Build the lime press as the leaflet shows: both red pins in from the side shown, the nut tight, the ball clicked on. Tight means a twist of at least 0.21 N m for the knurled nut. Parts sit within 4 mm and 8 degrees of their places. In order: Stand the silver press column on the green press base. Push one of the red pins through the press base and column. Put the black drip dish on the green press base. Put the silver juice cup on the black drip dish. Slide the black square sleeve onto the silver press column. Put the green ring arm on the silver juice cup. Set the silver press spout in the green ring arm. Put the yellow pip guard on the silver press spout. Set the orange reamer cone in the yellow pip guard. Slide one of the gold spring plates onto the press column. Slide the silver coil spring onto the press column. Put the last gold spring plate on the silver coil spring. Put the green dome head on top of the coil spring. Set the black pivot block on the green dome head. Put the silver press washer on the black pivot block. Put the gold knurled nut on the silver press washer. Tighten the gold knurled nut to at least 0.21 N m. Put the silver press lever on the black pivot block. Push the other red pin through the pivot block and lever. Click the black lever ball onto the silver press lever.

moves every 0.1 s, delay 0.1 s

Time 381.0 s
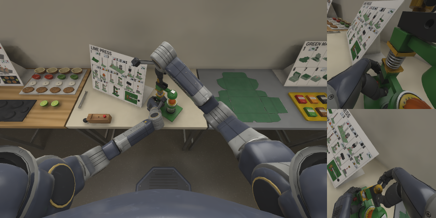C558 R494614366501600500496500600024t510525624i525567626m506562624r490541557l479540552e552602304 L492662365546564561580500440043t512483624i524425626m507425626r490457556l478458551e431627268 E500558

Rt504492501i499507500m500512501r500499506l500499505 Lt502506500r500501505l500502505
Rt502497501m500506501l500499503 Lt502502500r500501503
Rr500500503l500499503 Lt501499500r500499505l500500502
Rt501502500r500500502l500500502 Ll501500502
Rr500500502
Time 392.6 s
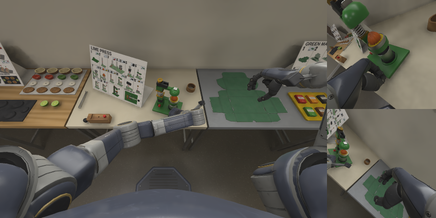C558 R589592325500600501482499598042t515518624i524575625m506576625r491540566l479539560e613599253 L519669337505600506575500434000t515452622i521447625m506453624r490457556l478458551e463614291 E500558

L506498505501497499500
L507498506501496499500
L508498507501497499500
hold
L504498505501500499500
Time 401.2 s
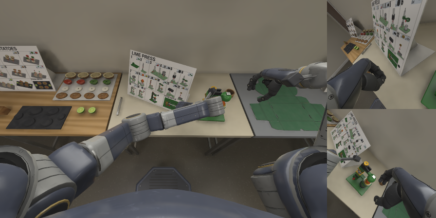C558 R589592325500600501482500598042t515518624i524575625m506576625r491540566l479539560e613599253 L526647333504600508587500450000t516451621i521446626m506453624r490457556l478458551e473605295 E500558

B512559500
B511554500
B509547501
B508540501
B507533500
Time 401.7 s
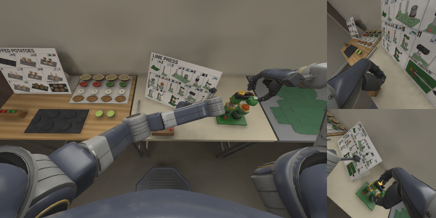C558 R589592325500600500482500598042t515518624i524575625m506576625r491540566l479539560e614599252 L526647333505600508587500450000t516451621i521446626m506453624r490457556l478458551e474605294 E500558

B505524500
B503516500
hold
hold
hold
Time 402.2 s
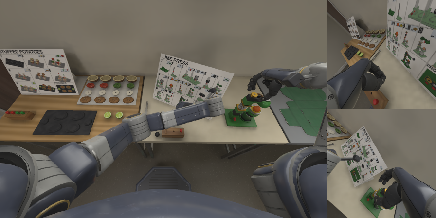C558 R589592325500600500482500598042t515518624i524575625m506576625r491540566l479539560e614599252 L526647333505600508587500450000t516451621i521446626m506453624r490457556l478458551e474605294 E500558

hold
hold
hold
hold
hold
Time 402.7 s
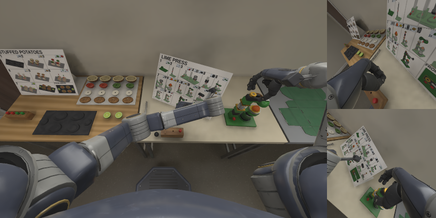C558 R588592325500600501482499598042t515518624i524575625m506576625r491540566l479539560e613599253 L525647333504600508587500450000t516451621i521446626m506453624r490457556l478458551e473605295 E500558

hold
hold
R493502500500498500500t500502500i500498500m500498500e501499498 L496496498499501498500e489484520
R487505502500497500500t500505500i500495500m500495500e502497497 L487495497497502498500e478477529
R486506502500496500500i500495500e502498497 L481495497495502498500e477486520
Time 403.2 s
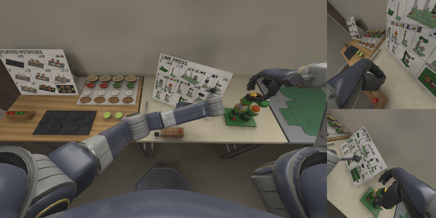C558 R587592325500600501481499598041t515519624i524575625m506575625r491540566l479539560e612598252 L525647333505600507586499449000t516451621i521446626m506453624r490457556l478458551e471603298 E500558

R486506502500496500500t500504500i500495500m500495500e500501499 L483495496495502498500e480492512
R478511503501493500500t500503500i500498500m500499500e495506504 L476490495493504496500e468491515
R465519507501489500500t501513497i499493498m500494498r499501498l500501498e490512509 L461483493490507493500e447490517
R456524510500486500500t500504499i500498499m500498499r500501500l500500499 L451478492490510491500e432486514
R452524510500484500500t501511498i499494499m500494499r500501498l500500498 L448476493491512489500e427478510
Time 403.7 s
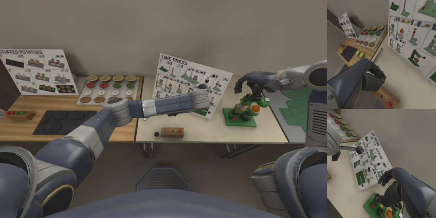C558 R576599328500600501469499595027t515527624i523568625m506569625r490540565l479539559e611600254 L512642331513599495582487444000t516451621i521446626m506453624r490457556l478458551e452597307 E500558

R453524510501484501500t499494501i501503501m500502501r500500501l500500501 L449475495493514490500e426470504
R455525510501485501500 L450473496495515490500e426463496
R455525509501485501500t499493502e480516517 L452472497498516491500e428467485
R454525509501486501500t500497501r500500501 L452472498501516492500e435479473
R454525510501486501500 L453471499503516493500e439489463
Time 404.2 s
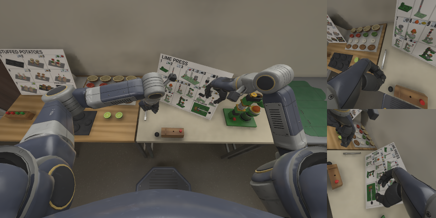C558 R552613334499600501442499582027t515526624i524568625m506568625r490540566l479539559e603608262 L487628327528594480560467427000t516451621i521446626m506453624r490457556l478458551e413582306 E500558

R455524510501485500500 L453470499505517494500e447490457
R455524510501485500500 L454471500506517496500e452491453
R455525510501485501500 L454473500508516498500e459492450
R455525510501485501500 L454473499509516500500e467498448
R456525510501485501500 L454473498509516502500e475504449
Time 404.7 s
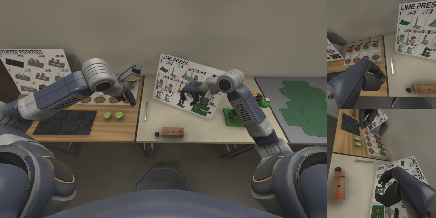C558 R527627340498600501422498562028t515525624i524568625m506568625r490540566l479539560e595611273 L462613328530593480531471410000t516451621i521446626m506453624r490457556l478458551e385576282 E500558

R456525510501485501500 L453475497509516503500e480501449
R456525510501486501500 L452477496509515505500
R456524511501486501500 L451478495509514507500
R456524511501485501500 L451480494509514508500
R456524511501485502500 L451482493508514509500
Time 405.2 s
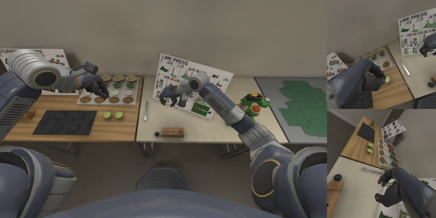C558 R502641346497600501408497538028t515525624i524568625m506568625r490540566l479539560e584609287 L435600327519598490505488401000t516451621i521446626m506453624r490457556l478458551e375576255 E500558

R456524511501485502500 L452484492507513510500e499499464
R456524511501485501500 L459487492505511509500e500498472
R457523511501486501500 L469491493504508507500e501500480
R463520510501488502500 L481495495502505505500
R472515508501491502500
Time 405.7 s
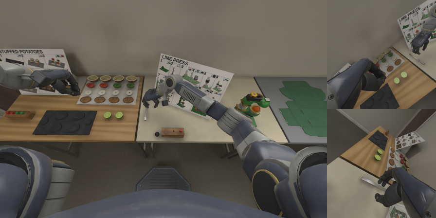C558 R478655352496600500401496510028t515525624i524568625m506568625r490540566l479539560e564605301 L411592324502600499485500401000t516451621i521446626m506453624r490457556l478458551e375577237 E500558

R484507505501495501500
R495502501501498501500 L503499498500500500500
L502499498
hold
hold
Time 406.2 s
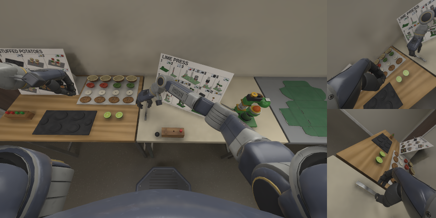C558 R470660354495600500400495500028t515525624i524568625m506568625r490540566l479539560e554603304 L409591323500600500483500401000t516451621i521446626m506453624r490457556l478458551e375577235 E500558

hold
hold
R502498500 L502499499
L503499499
hold
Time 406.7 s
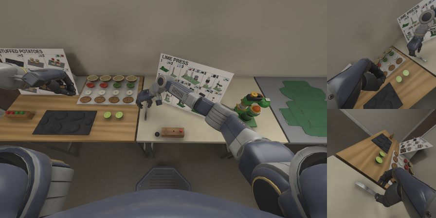C558 R470660354495600500400495501028t515525624i524568625m506568625r490540566l479539560e554603304 L409592323500600500483500401000t516451621i521446626m506453624r490457556l478458551e375577235 E500558

hold
hold
R501509499
R502519499
R502520498500500499500
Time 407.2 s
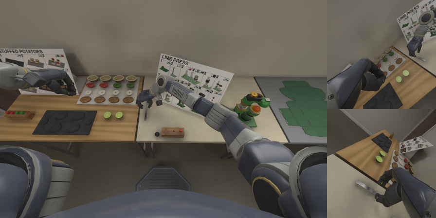C558 R470662354495600500400495501028t515525624i524568625m506568625r490540566l479539560e554603304 L409592323500600500483500401000t516451621i521446626m506453624r490457556l478458551e375577236 E500558

R501515498
R501511499
R501510499
R501508499e496498501
R501506499
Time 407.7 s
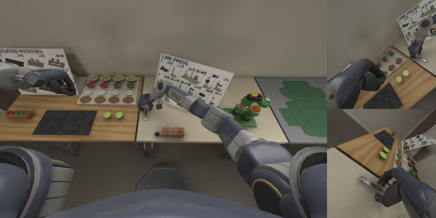C558 R470670354496600500400496501028t515525624i524568625m506568625r490540566l479539560e550605302 L409592323500600500483500401000t516451621i521446626m506453624r490457556l478458551e375577236 E500558

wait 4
R501500498
hold
hold
Rt500505500i500497500m500497500
Ri500496500m500496500
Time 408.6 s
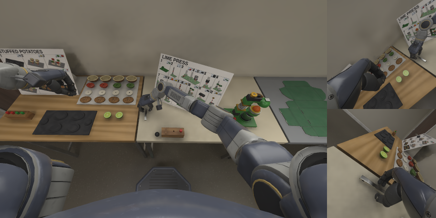C558 R470671354496600500400496501028t515525624i524568625m506568625r490540566l479539560e550604302 L409592323500600500483500401000t516451621i521446626m506453624r490457556l478458551e375577236 E500558

Rt500506500i500496500
R501500499t500505500i500496500m500496500
Rt500505500i500496501m500496501
Rt500505499i500496500m500496500
Rt500505500i500495500m500495500
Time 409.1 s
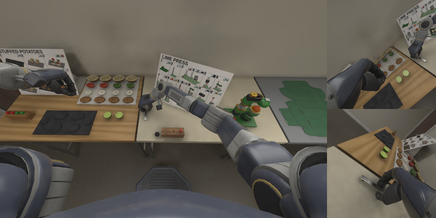C558 R470671354496600500400496501016t515531625i524562625m506563625r490540566l479539560e550604303 L409592323500600500483500401000t516451621i521446626m506453624r490457556l478458551e375577236 E500558

Rt500505500i500494500m500495500
Ri500496500m500495500
Rt500505498i499498499m500499499
Rt501513495i498494497m500496497r500500497l500500498
Rt502520492i498491496m500492495
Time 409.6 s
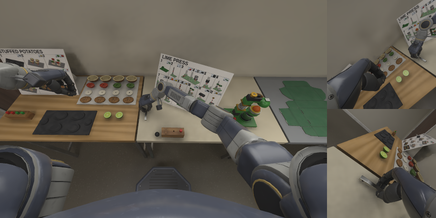C558 R470671354496600500400496501009t515535625i524558626m506559626r490540566l479539560e550604303 L409592323500600500483500401000t516451621i521446626m506453624r490457556l478458551e375577236 E500558

Rt502521492i498490496m500491496r500500497l501500497
Ri498489496m499490496r500500497
Rr500500497l501501498
Rr500500497l500500498
Rr500500497l500500498
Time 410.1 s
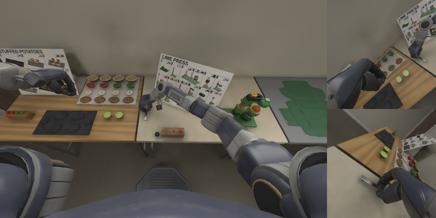C558 R470671354496600500400496501007t515536624i524558625m506558625r490540561l479540556e550604302 L409592323500600500483500401000t516451621i521446626m506453624r490457556l478458551e375577236 E500558

R501498499
R501489499r500501497l500501498
R503479498500501501500
R511475496500503501500
R521476492499506500500r499501499l500501498
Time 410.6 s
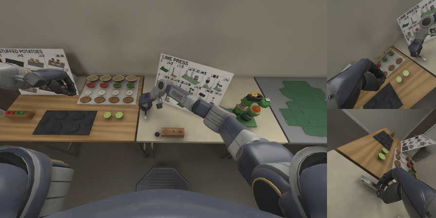C558 R471666354495600500400495502007t515536624i524558625m506558625r490541557l479541553e553604302 L409592323500600500483500401000t516451621i521446626m506453624r490457556l478458551e375577235 E500558

R533475489499510500500
R541474487499513500500e545508482
R543472487499514500500t503521492r500501499
R542470488499514499500
R541468489499514499500
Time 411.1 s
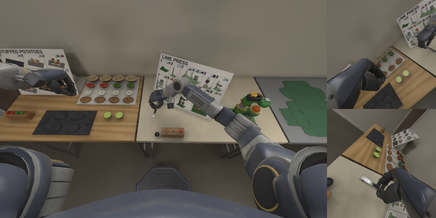C558 R490652348495600500403495523007t515536624i524558625m506558625r490542556l478541551e573608294 L409592323500600500483500401000t516451621i521446626m506453624r490457556l478458551e374577236 E500558

R540467491499514499500
R540466493499513500500
R540465494499512500500e523495487
R539465494499512499500e522492490
R539464494499512499500e520491491
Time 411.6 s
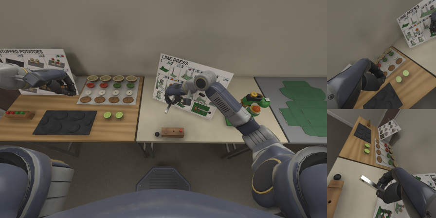C558 R512634345495600501412496547007t515536624i524558625m506558625r490542556l478541551e588610283 L409592323500600500483500401000t516451621i521446626m506453624r490457556l478458551e374577236 E500558

R539464496499513500500e518491492
R539464497499513500500e518489493
R540465497499512499500
R540465498499512499500
R541466498499513499500
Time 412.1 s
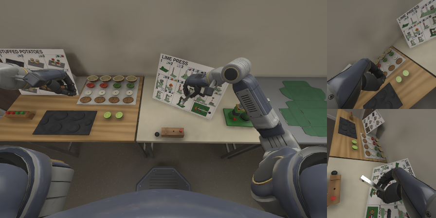C558 R533615343496600501426497567007t515536624i524558625m506558625r490542556l478541551e598605278 L409592323500600500483500401000t516451621i521446626m506453624r490457556l478458551e374577236 E500558

R542467498500513499500
R542469498500513500500
R543471499500513500500e517483492
R545473499500513499500e517483491
R547476499500513499500e515485490
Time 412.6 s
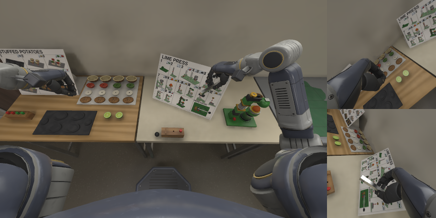C558 R556598343497600502445497583007t515536624i524558625m506558625r490542556l478541551e607598273 L409592323500600500483500401000t516451621i521446626m506453624r490457556l478458551e374577236 E500558

R549481499500513500500e513489488
R550485500500514500500e511491486
R551490499500514499500e509494485
R551495498500514499500e508497483
R551502498501513499500e505501482
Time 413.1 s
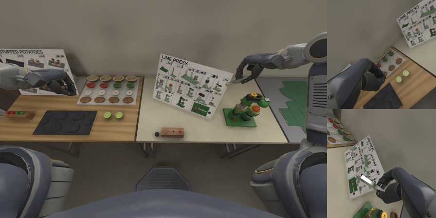C558 R583590343498600502468497595007t515536624i524558625m506558625r490542556l478541551e614592266 L409592323500600500483500401000t516451621i521446626m506453624r490457556l478458551e374577236 E500558

R551507498501512499500e503504482
R549513498501512500500e500507483
R548517498501511500500e499508483
R546522497500510499500
R544525496500510499500
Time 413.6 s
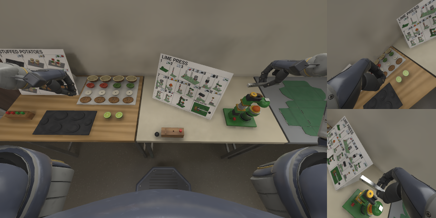C558 R610597342499600504490496599007t515536624i524558625m506558625r490542556l478541551e615595256 L409592323500600500483500401000t516451621i521446626m506453624r490457556l478458551e374577236 E500558

R542527496501510499500
R538528496501509500500
R530523496501506500500
R521516497501504499500
R511508498
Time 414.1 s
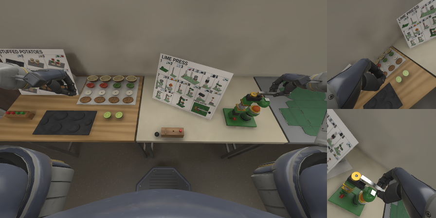C558 R630611341500600505505495600007t515536624i524558625m506558625r490542556l478541551e612601250 L409592324500600500483500401000t516451621i521446626m506453624r490457556l478458551e374577236 E500558

hold
hold
hold
hold
hold
R498499499
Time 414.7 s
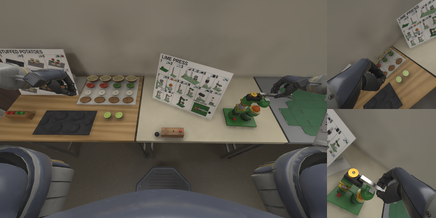C558 R632613341501600505506495600007t515536624i524558625m506558625r490542556l478541551e611602250 L409592324500600500483500401000t516451621i521446626m506453624r490457556l478458551e374577236 E500558

hold
hold
hold
R500498497504500499500
R499497496509500498500e492511488
